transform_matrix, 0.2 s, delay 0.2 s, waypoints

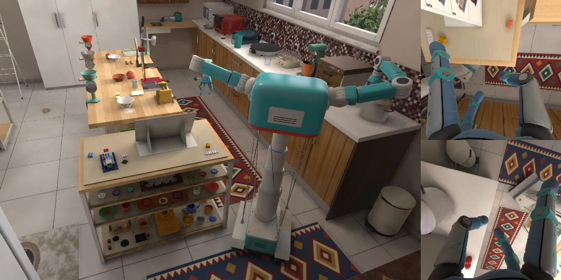R 360 -515 454, 1 0 -100, -7 100 0, 18, tips 0 -15 123, 95 0 110, 0 16 123, -96 0 108. L 328 607 299, -14 -2 -99, 14 99 -4, 42, tips 0 28 123, 91 0 113, 0 -28 123, -94 0 110. Base. Camera -1583 91 1202, 80 19 -56, 26 -97 4
right matrix: -0.997 -0.070 0.010 0.360 -0.071 0.998 -0.003 -0.515 -0.010 -0.003 -1.000 0.454; gripper: 0.018; thumb: 0.000 -0.015 0.123; index: 0.095 0.000 0.110; middle: 0.000 0.016 0.123; ring: -0.096 0.000 0.108
left matrix: -0.979 0.141 -0.145 0.328 0.146 0.989 -0.022 0.607 0.140 -0.042 -0.989 0.299; gripper: 0.042; thumb: 0.000 0.028 0.123; index: 0.091 0.000 0.113; middle: 0.000 -0.028 0.123; ring: -0.094 0.000 0.110
base: 0.000 0.000 0.000

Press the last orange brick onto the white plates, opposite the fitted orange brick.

right matrix: -0.997 -0.071 0.011 0.369 -0.071 0.997 0.001 -0.515 -0.011 0.000 -1.000 0.451; gripper: 0.020; thumb: 0.000 -0.016 0.123; index: 0.097 0.000 0.108; ring: -0.096 0.000 0.109
left matrix: -0.977 0.146 -0.153 0.335 0.151 0.988 -0.019 0.604 0.148 -0.041 -0.988 0.299; gripper: 0.041; thumb: 0.000 0.027 0.123; index: 0.094 0.000 0.110; ring: -0.097 0.000 0.108
base: 0.095 0.006 0.156
